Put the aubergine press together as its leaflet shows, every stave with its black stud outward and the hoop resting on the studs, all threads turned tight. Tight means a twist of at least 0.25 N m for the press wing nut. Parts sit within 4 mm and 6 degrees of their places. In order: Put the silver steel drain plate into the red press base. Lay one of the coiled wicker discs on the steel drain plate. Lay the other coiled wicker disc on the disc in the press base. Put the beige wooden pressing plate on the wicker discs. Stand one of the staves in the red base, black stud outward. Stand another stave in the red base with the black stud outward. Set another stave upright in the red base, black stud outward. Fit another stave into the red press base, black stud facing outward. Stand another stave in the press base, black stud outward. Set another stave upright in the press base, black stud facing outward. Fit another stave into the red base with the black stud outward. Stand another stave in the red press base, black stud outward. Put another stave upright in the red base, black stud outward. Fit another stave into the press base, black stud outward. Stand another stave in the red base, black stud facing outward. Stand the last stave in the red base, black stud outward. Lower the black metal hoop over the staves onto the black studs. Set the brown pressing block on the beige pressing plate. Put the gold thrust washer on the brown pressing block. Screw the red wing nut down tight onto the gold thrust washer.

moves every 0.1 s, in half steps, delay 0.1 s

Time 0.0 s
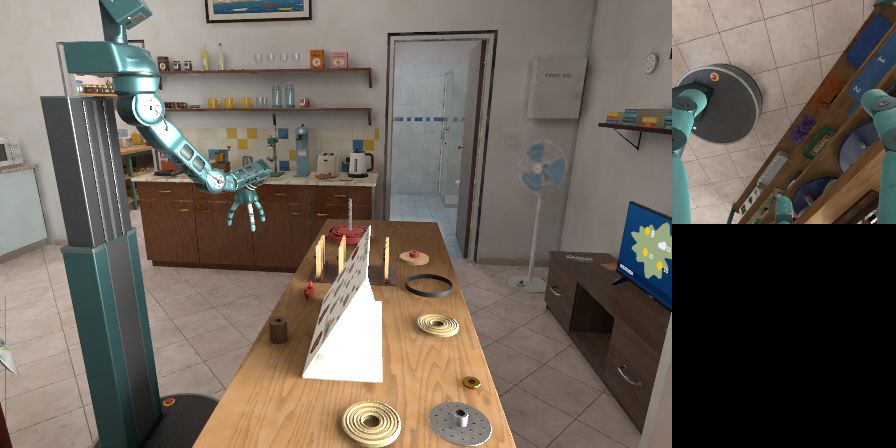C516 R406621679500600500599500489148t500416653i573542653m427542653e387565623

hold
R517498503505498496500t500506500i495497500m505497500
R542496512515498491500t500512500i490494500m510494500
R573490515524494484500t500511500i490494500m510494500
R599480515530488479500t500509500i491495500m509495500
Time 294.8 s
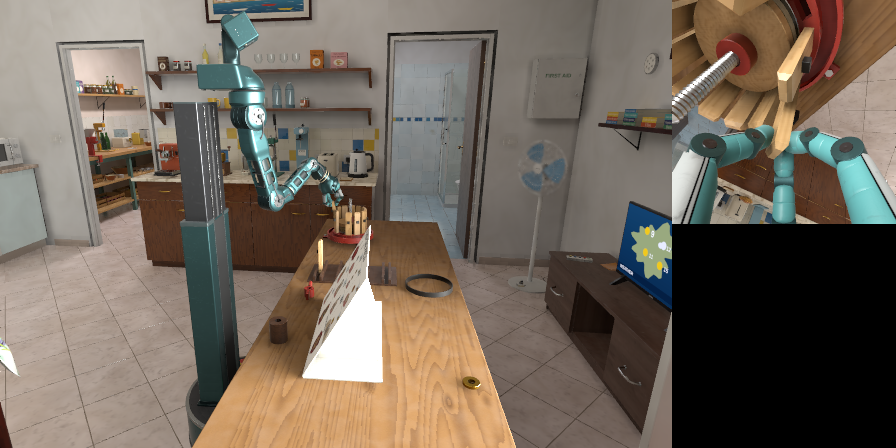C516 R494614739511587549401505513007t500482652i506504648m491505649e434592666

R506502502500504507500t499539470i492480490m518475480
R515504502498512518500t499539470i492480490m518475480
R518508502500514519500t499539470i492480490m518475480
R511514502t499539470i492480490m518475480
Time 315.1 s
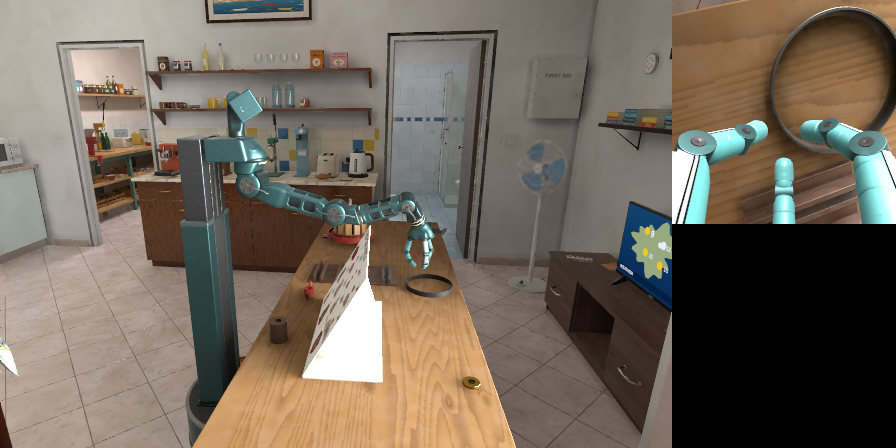C516 R579644616503598479422490438036t500474653i523513652m477513652e500597631

R500520500
hold
hold
hold
R499522502
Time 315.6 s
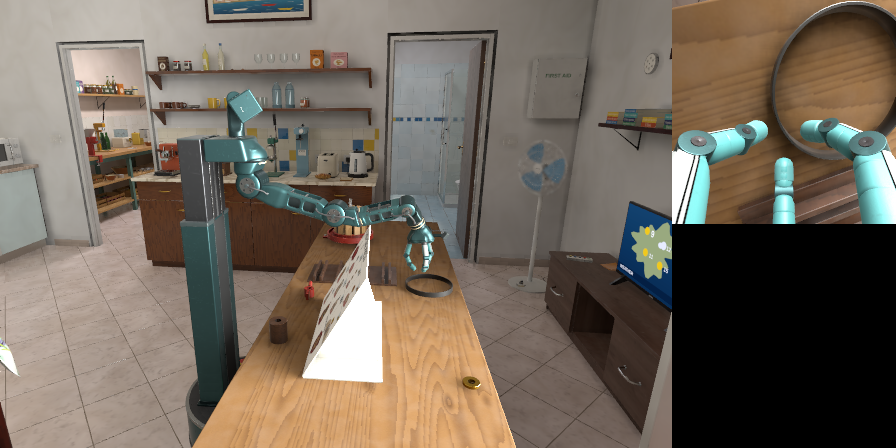C516 R580647616503598479422490438036t500474653i523513652m477513652e500598631

R499540502
R499532502
hold
R500500500
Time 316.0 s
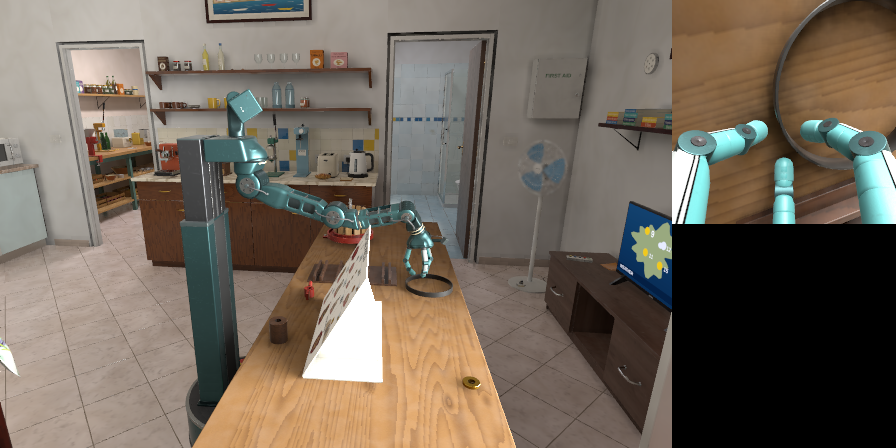C516 R579652617503598479422490438036t500474653i523513652m477513652e499600631

hold
Rt500503500i498499500m502499500
Rt500506500i496498500m504497500
R500502500
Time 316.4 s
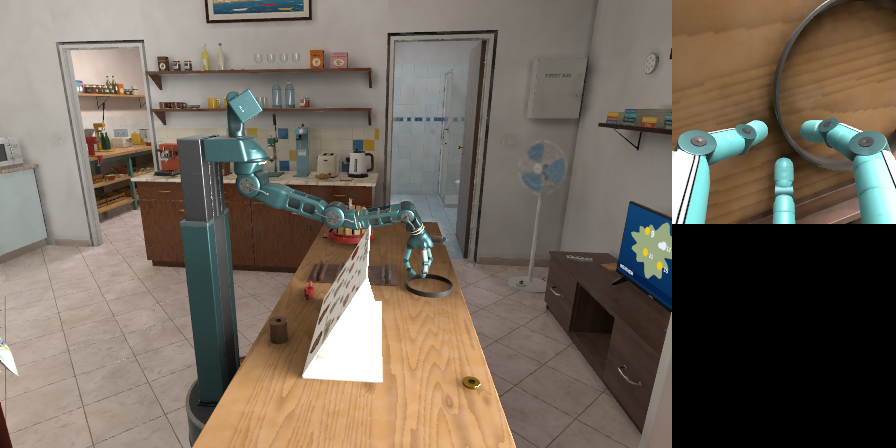C516 R579652617503598479422490438036t500474653i523513652m477513652e499600631

R500502500t500506500i496498500m504497500
Rt500506500i496498500m504497500
Rt500505500i496498500m504497500
Rt500506500i496498500m505497500
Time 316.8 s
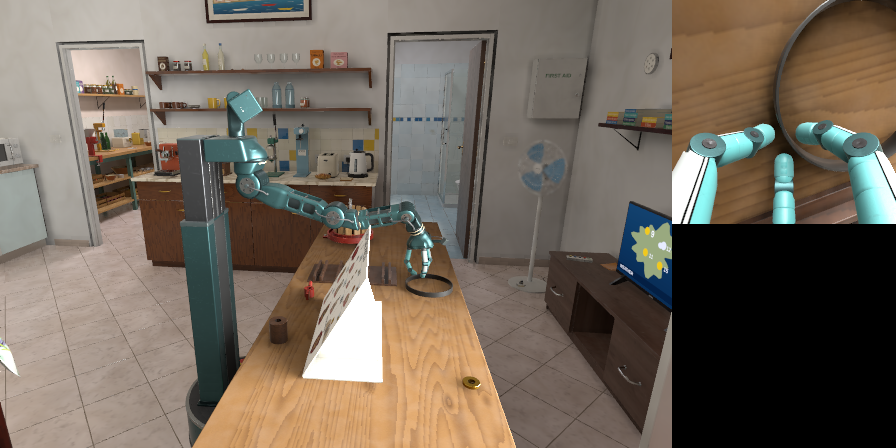C516 R579653617503598479422490438023t500482653i518510652m482510653e499600631

Rt500506500i496497500m505497500
Rt500506500i496497500m505497500
Rt500506500i496497500m505497500
Rt500506500i495497500m505497500
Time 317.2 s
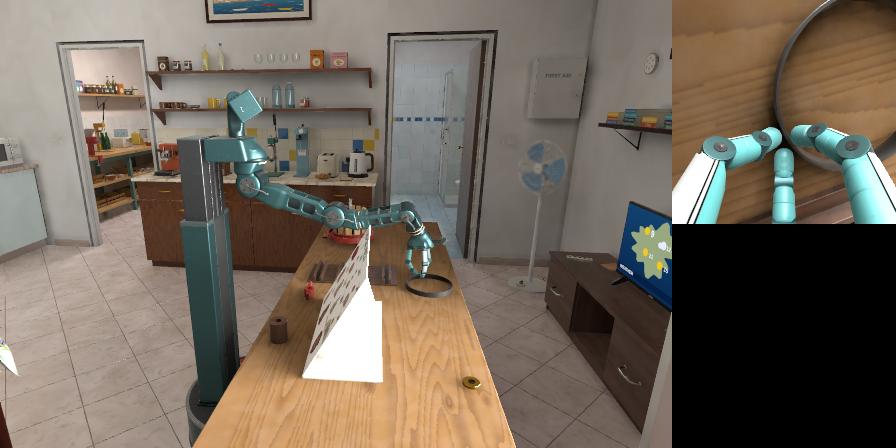C516 R579653617503598479422490438009t500490653i513508653m488507653e499600631

Ri499500500m505497500
Rm505497499
R498500503t500503498i495497498m504498498
R492500516t500507496i491495495m507496495
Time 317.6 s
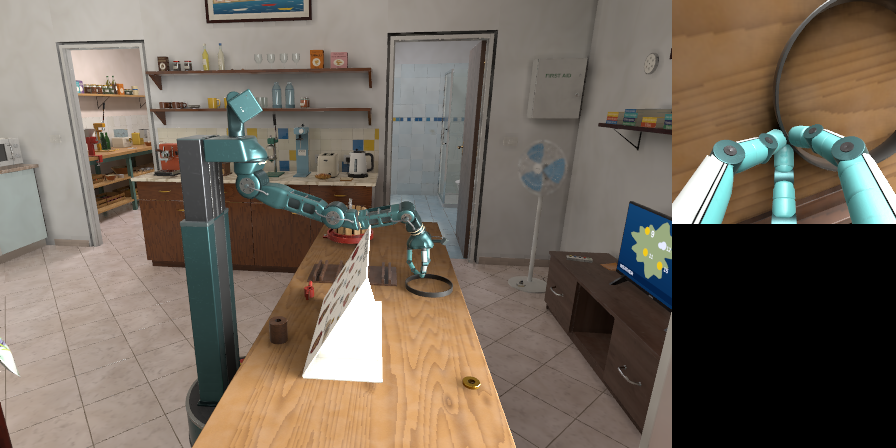C516 R579653617503598479422490438004t500493654i512507653m492505654e499600631

R486500534
R479498548i492495496
R478498550
R484500533
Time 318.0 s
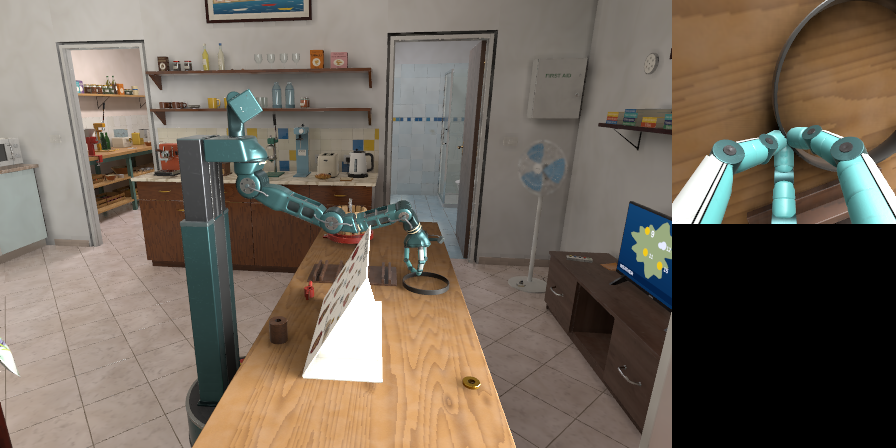C516 R576653624504598480422490438001t500494653i510506653m493504652e496609636

R494500510
hold
hold
hold
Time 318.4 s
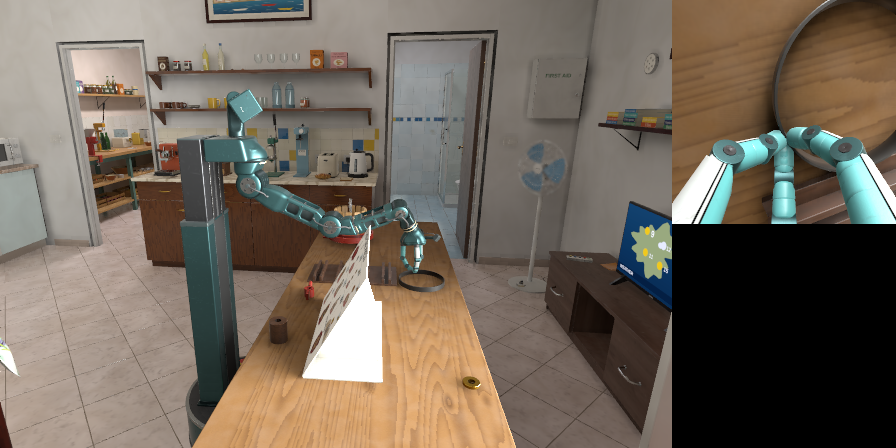C516 R575653627503598479422490438001t500494653i510506653m493504652e496611637

Rt500505498i495497498m505497498
R500498500t500502499i498499499m502499499
Rt500499500i501500500m499500500
Rt500499500m499501500
Rt500498500i501501500m498501500
Rt500498499i502501499m498501499
Rt500492499i505503499m496503499
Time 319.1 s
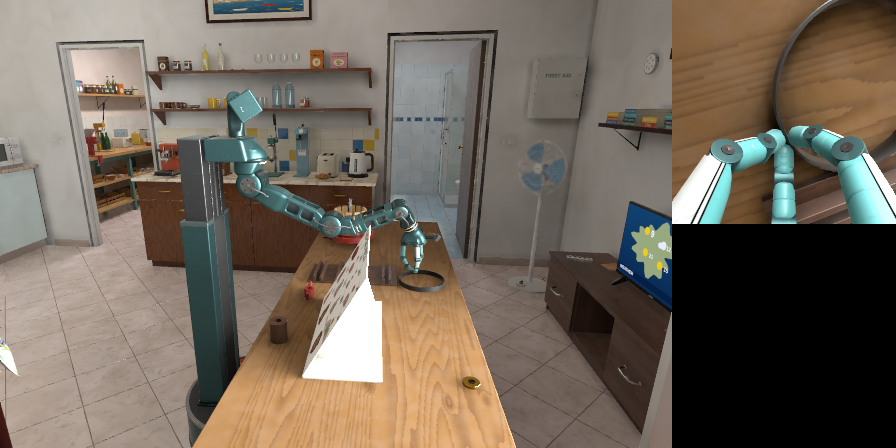C516 R575652627503598479422490438006t500492653i512507653m491505653e496610637

Rt500487500i509505500m491505500
Rt500484500i512507500m487508500
Ri509505500m490506501
Ri504502500
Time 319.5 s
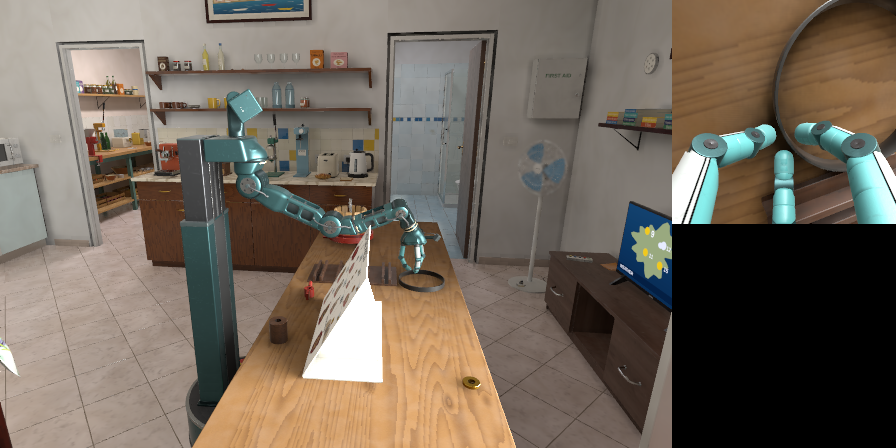C516 R575652627503598479422490438030t500477653i522512653m481511652e496610637

Ri499500500
Ri499499500
hold
hold
R500498500
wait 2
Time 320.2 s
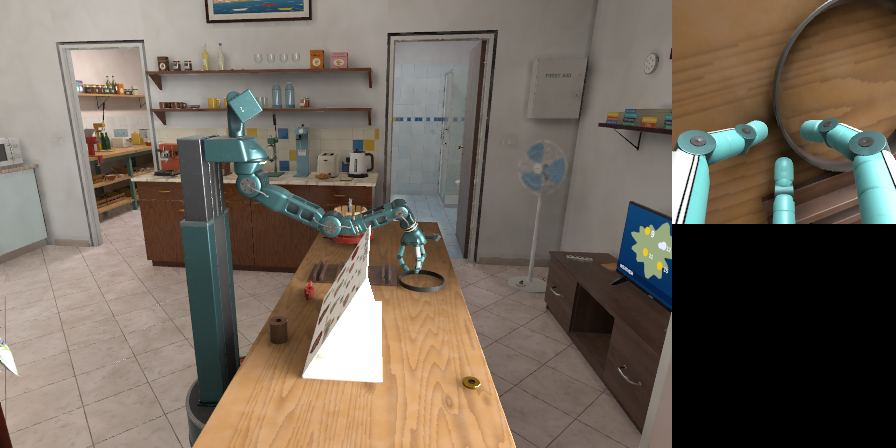C516 R575652627503598479422490438036t500474652i523513653m477513653e496610637

hold
R500474500
R499448497502504501500
R499442478508524505500
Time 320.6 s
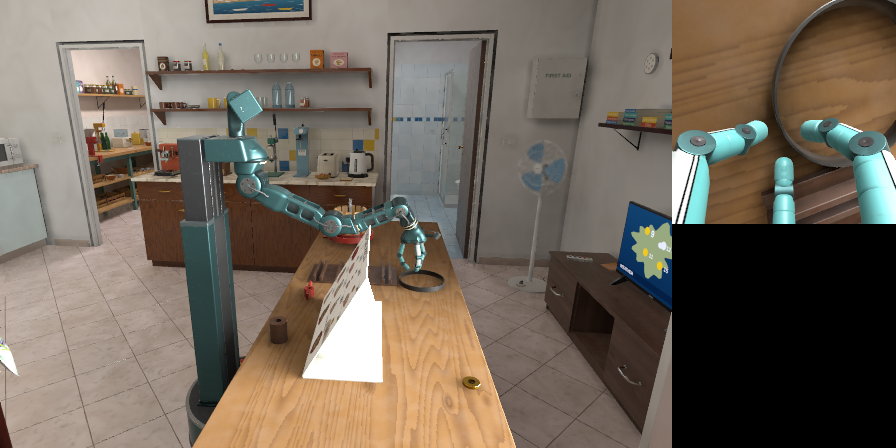C516 R575647627503598480421490439036t500474652i523513653m477513653e497608636

R499460452515544507500
R505490425519560503500
R510518409523568498500
R516534418520560491500
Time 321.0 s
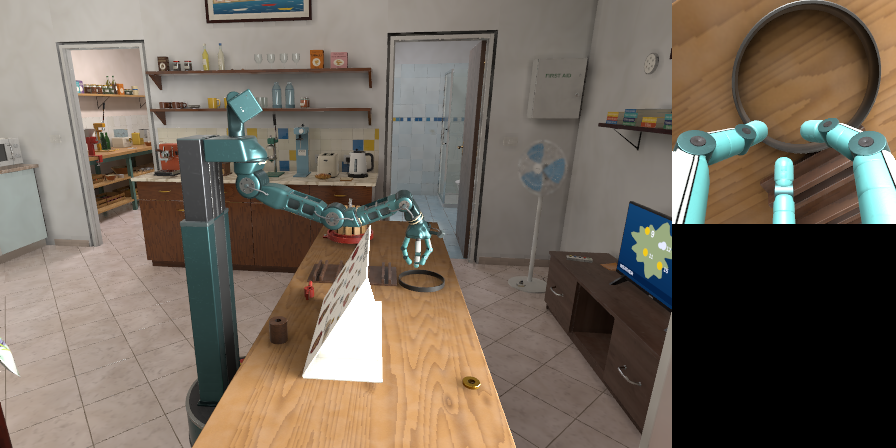C516 R575643616495600491406493468036t500474652i523513653m477513653e499601631

R520536439512542489500
R512524470504522493500
R504508490
hold
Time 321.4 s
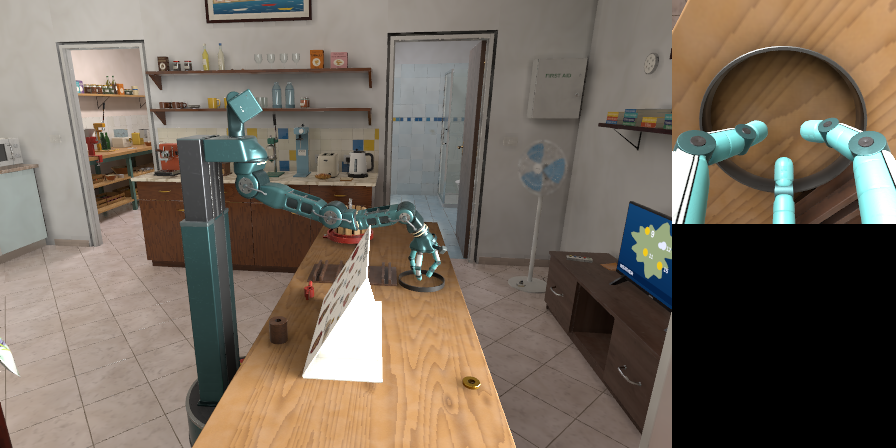C516 R578649605499600501400499494036t500474652i523513653m477513653e498597623

hold
Rt500499500
Rt500487503i511506502m489506502
Rt500460503i535520502m465520502
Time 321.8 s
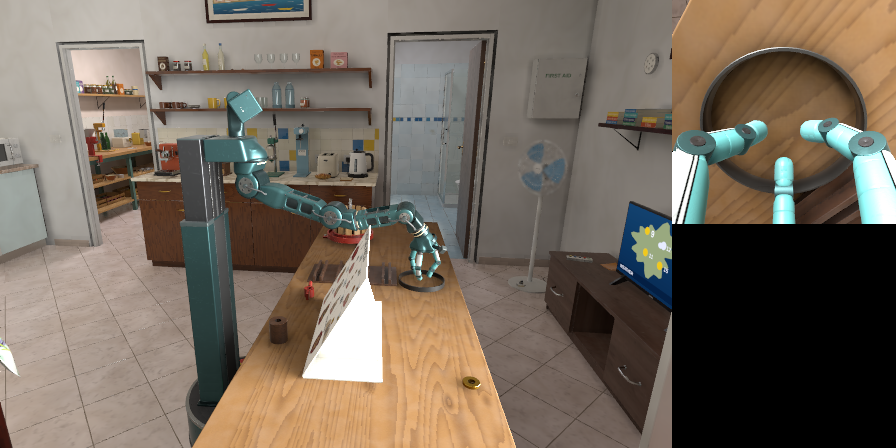C516 R578649605500600500400500493037t500473653i523513653m477513653e498598623

Rt500438494i558533493m442533493
Rt500437482i560534483m440535483
Rt500456480i541524481m458524481
hold
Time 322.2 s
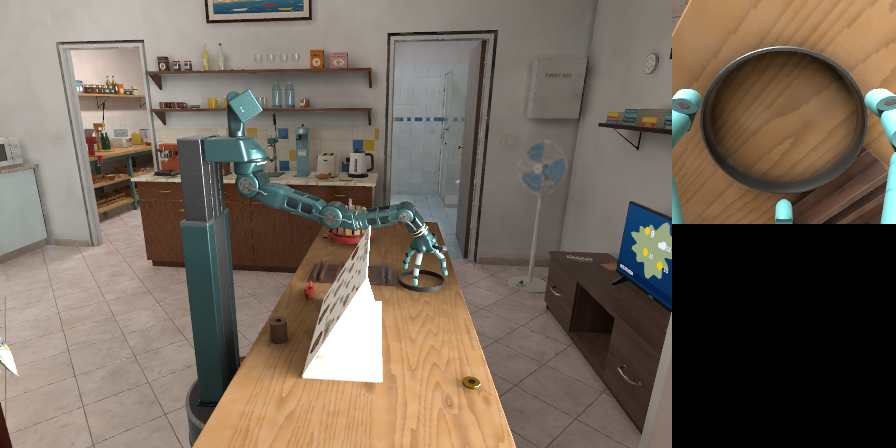C516 R578649605500600500400500493148t500406645i582547646m418548647e498598623

hold
hold
Rt500494495
Rt500499498
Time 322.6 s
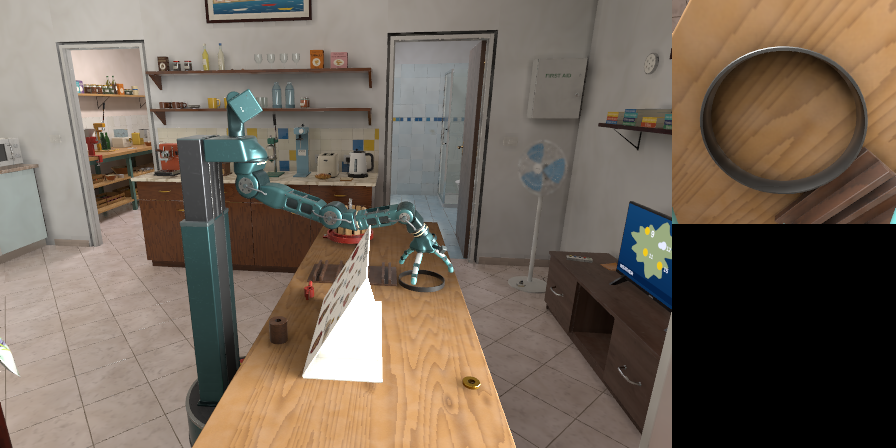C516 R578649605500600500400500493148t500392636i593554638m405555637e498598623

R500504500t500507506i497498502m503498502
R500522500t500507506i495497503m505497503
R500538500i495497503
R500532500t500505504i496497503m505497503
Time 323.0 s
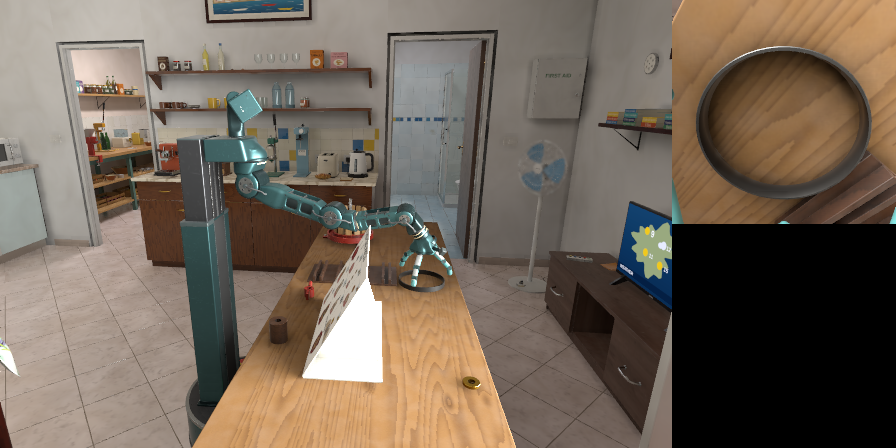C516 R578653605499600500400499493148t500398641i589551641m409552640e498598623

Rt500504503i496498503m504498503
Rt500504503i495497504m504498503
Rt500504503i496497504m504498503
Rt500504503i496498504m505497504
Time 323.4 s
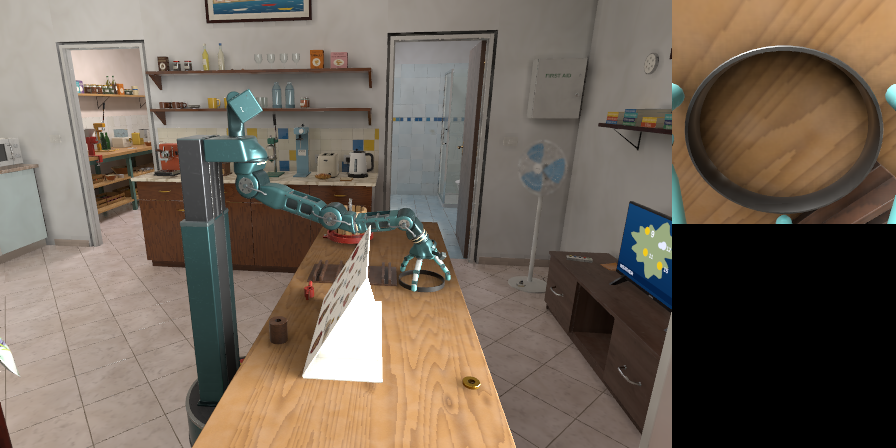C516 R578655605500600500400500493148t500403645i584549645m414550643e498599623

Rt500504503i496498503m505497504
Rt500504503i494497504m505497504
Rt500504502i494497504m505497503
Rt500505502i495497503m504497503
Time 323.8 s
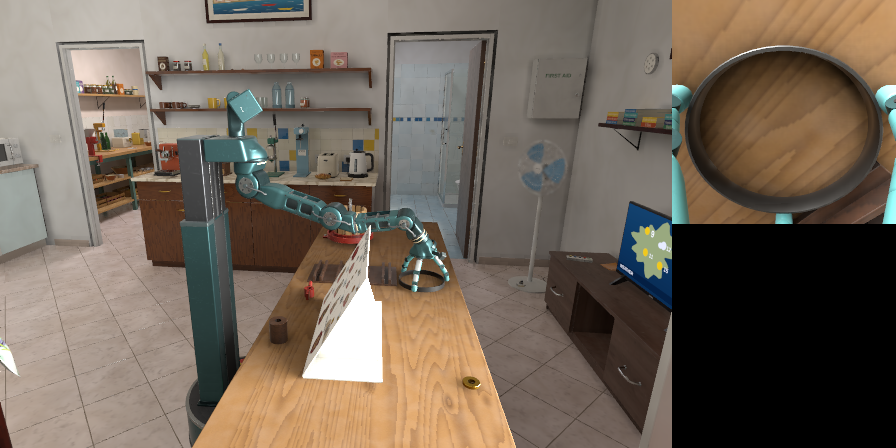C516 R578655605500600500400500493148t500408649i579546648m420546647e498599623

Rt500504502i499500500m504498503
Rt500501500i495497502m502499501
Rt500507502i486492505m511494504
Rt500514504i477487508m520489507
Rt500517505i475485508m523487507
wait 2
R500478500
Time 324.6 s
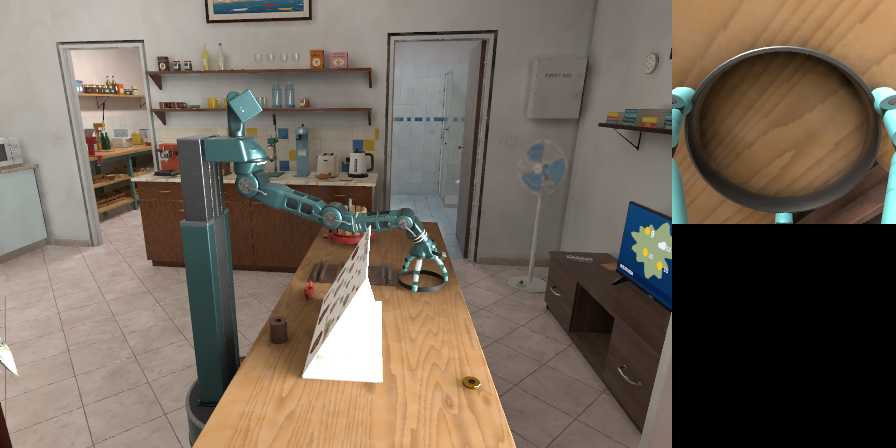C516 R578655605499600500400499493148t500411649i577544649m423545649e498599623

R501454503m521488507
R503440511499496497500
R500440526501490498500
R499440554500482500500
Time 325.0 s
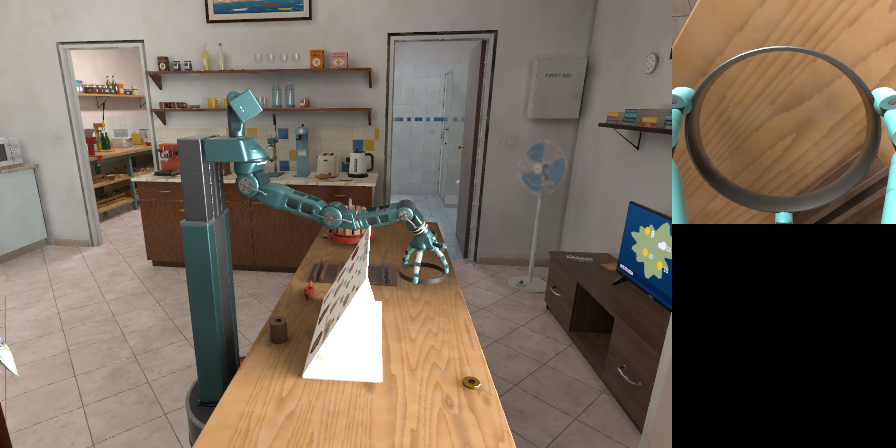C516 R578646607500600500400500491148t500411649i577544649m423545649e498598624

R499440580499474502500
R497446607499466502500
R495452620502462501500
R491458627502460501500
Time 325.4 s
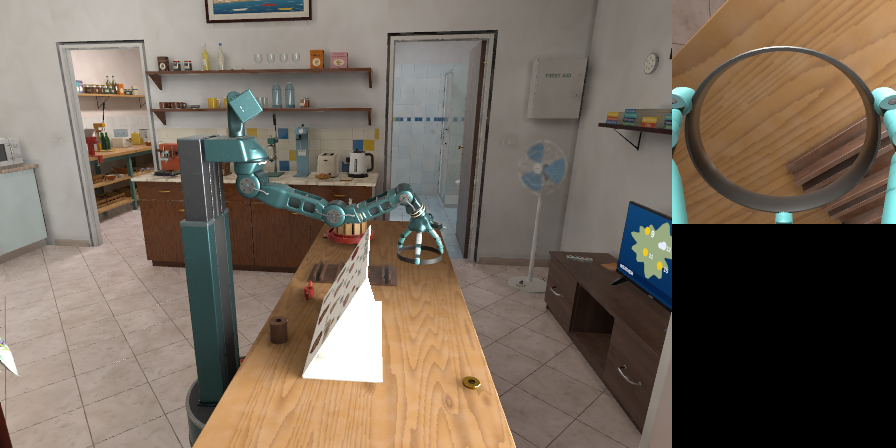C516 R578633628500600500406500467148t500411649i576544650m423545649e500598633

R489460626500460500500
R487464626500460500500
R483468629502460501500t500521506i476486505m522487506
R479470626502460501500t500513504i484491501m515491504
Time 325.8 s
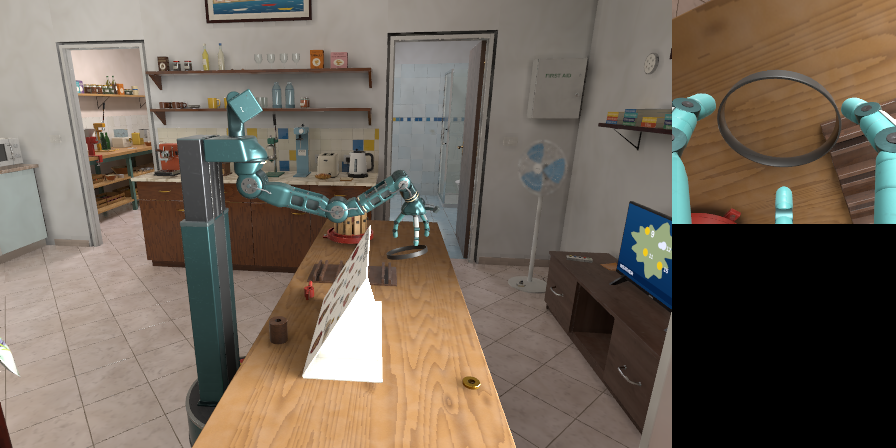C516 R575625656500600500419500441116t500428654i553531657m443533656e502597646

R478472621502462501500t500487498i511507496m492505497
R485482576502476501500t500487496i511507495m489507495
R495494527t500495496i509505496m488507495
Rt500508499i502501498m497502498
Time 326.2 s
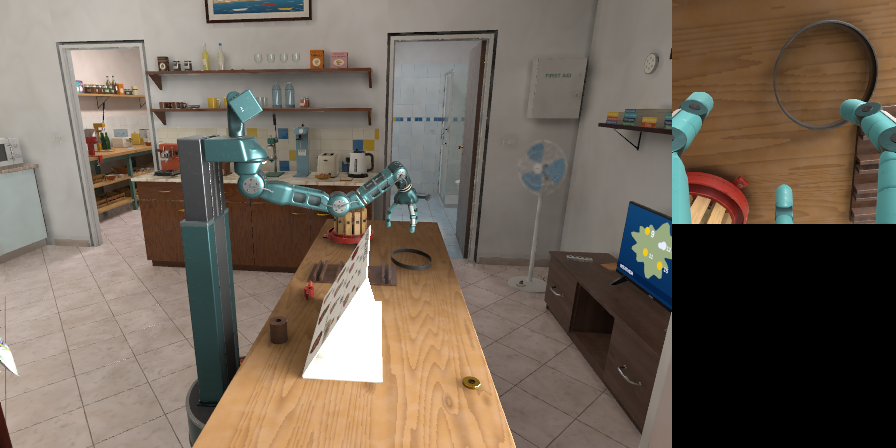C516 R572621673500600500432500427128t500422653i558534653m439535653e502595655

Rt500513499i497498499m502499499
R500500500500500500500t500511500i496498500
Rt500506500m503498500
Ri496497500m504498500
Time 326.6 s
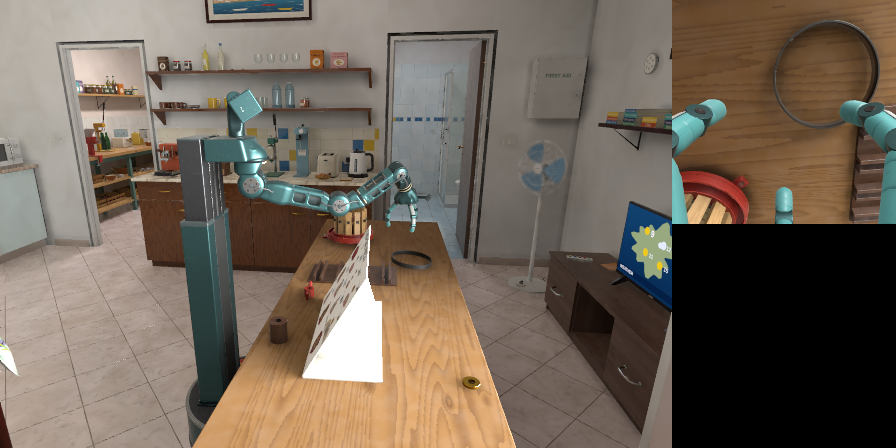C516 R572621673499600500432500427115t500435653i555532652m441534653e502595655

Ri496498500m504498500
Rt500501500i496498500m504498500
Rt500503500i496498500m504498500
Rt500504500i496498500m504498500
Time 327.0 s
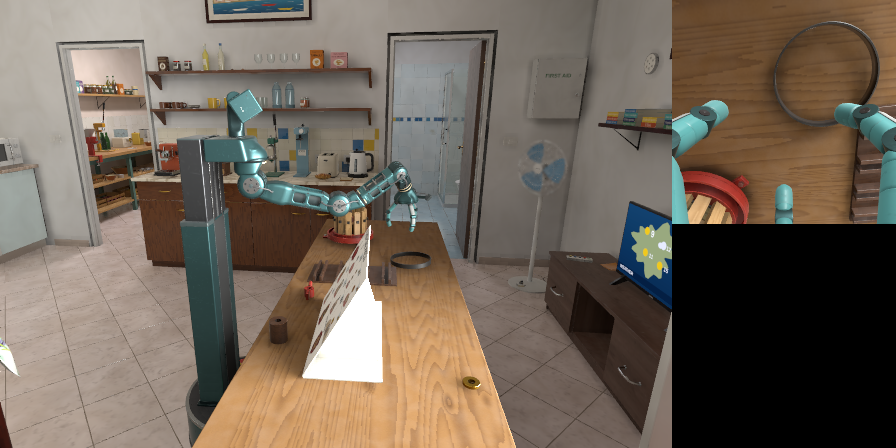C516 R572621672500600500432500427107t500436653i551529653m445532653e502595655

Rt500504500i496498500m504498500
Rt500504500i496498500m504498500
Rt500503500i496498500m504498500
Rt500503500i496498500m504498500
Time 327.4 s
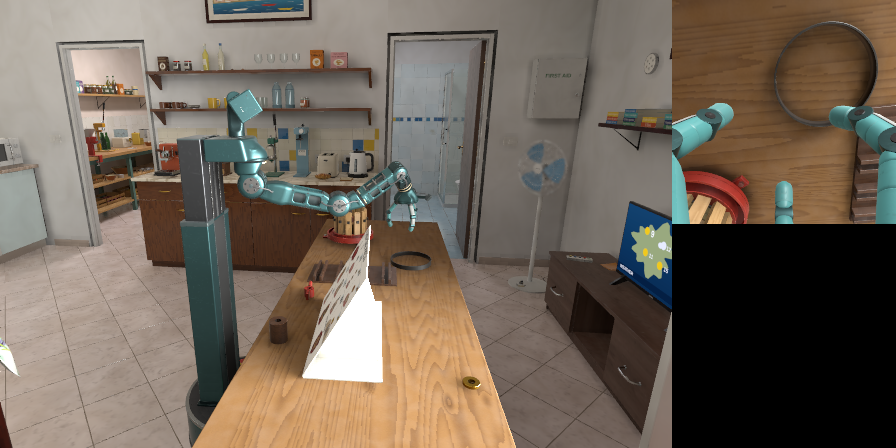C516 R572621673500600500432500427097t500441653i546527652m450529653e502595655

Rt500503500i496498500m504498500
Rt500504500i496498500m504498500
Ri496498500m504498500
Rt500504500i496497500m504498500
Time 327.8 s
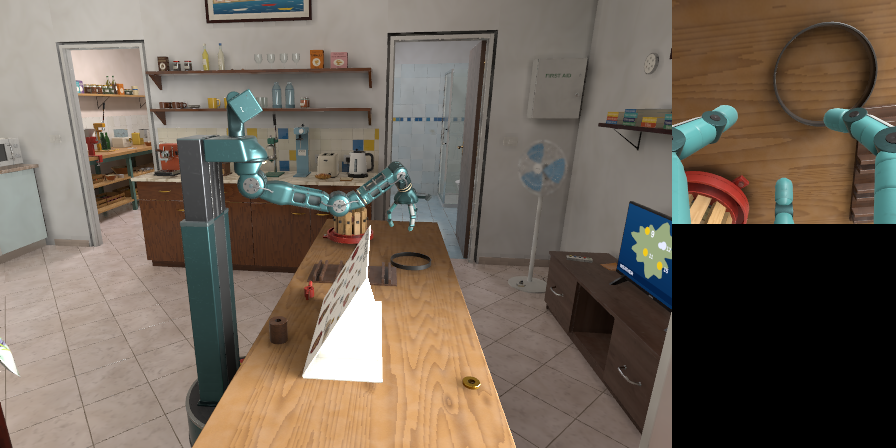C516 R572621673499600500432500427089t500445653i542525653m454527653e502595655

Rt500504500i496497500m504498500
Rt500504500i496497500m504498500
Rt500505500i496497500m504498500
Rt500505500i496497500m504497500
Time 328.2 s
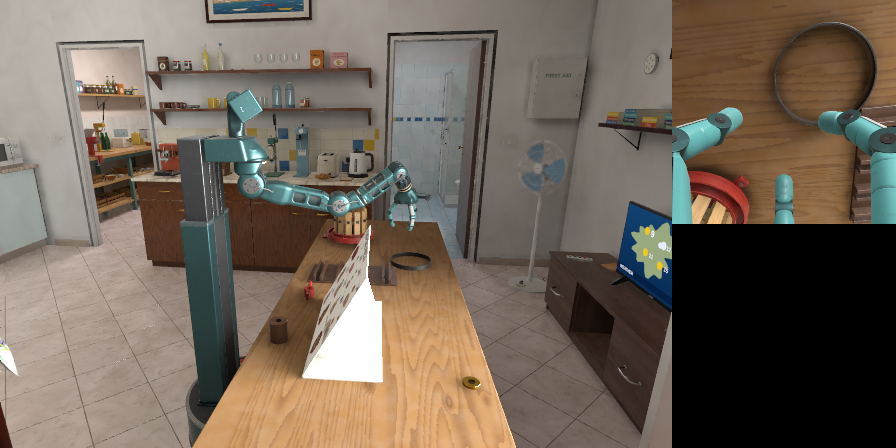C516 R572621673500600500432500427078t500450653i537521653m458524653e502595655

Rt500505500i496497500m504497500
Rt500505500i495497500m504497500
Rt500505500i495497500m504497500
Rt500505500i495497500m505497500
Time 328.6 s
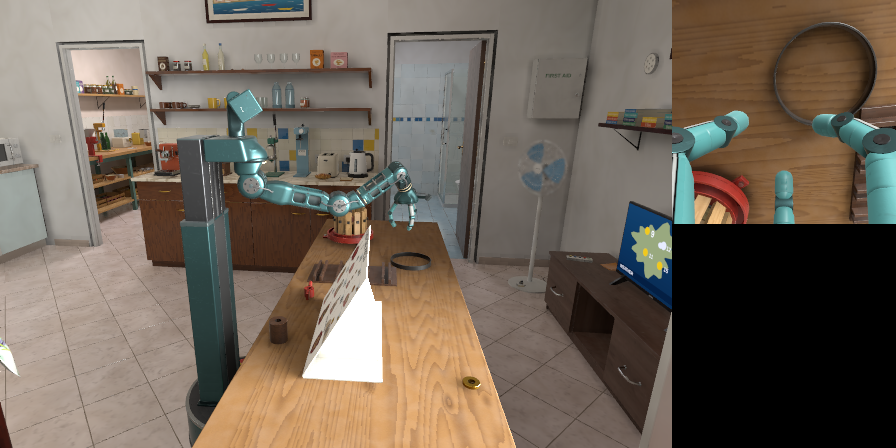C516 R572621673500600500432500427066t500456653i532518653m463521653e502595655

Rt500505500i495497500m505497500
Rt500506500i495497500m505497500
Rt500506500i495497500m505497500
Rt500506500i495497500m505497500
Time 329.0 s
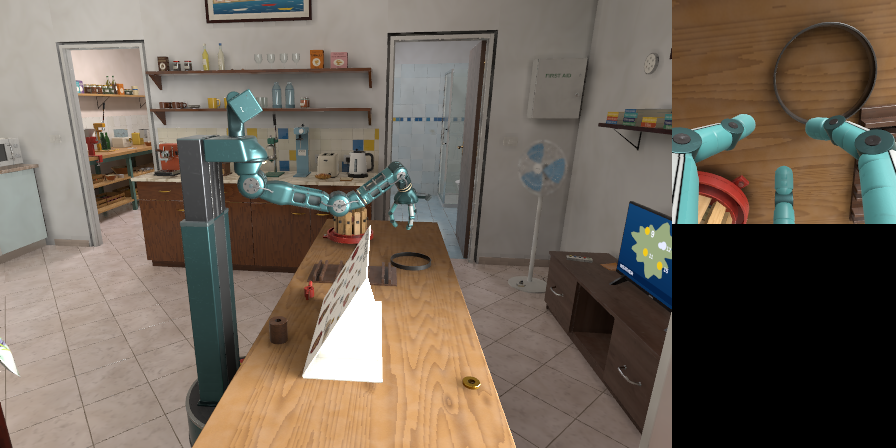C516 R572621673500600500432500427052t500463653i526515653m469518653e502595655

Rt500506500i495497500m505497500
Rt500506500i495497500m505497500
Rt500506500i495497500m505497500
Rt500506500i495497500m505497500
